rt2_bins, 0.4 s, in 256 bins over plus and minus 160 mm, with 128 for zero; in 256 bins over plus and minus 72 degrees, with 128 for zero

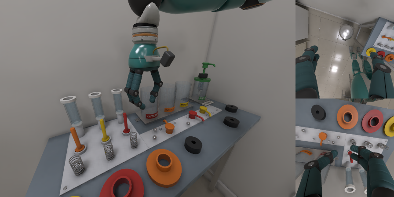R 365 -247 169, 0 0 -100, 5 100 0, 31, tips 0 -27 146, 12 22 147, -12 22 147. L 490 290 369, 0 0 -100, 0 -100 0, 126, tips 0 75 145, 12 -74 147, -12 -74 147. Base. Head -45 24. Camera 173 -65 293, 65 -64 -41, -70 -71 0

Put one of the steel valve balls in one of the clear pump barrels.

0 121 110 72 128 129 126 210 128 128 128 128 128 128 128 128 128 128 128 128 128 128 128 0 128 128 128 128 128 128 128 128 128 128 128 128 128 128
